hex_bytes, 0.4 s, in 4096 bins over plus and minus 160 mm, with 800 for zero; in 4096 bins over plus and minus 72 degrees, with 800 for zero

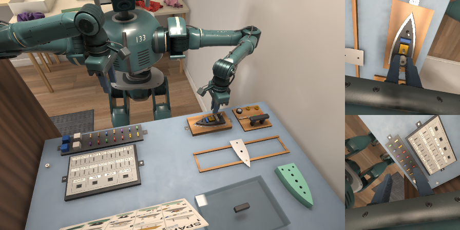R -206 426 519, 1 100 0, -16 0 -99, 44. L 182 638 605, 0 100 0, -23 0 97, 13. Base. Camera 743, 0 74 67, 100 0 0

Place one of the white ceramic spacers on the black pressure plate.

80080080080080080099B61382786C800800800ECC800800800
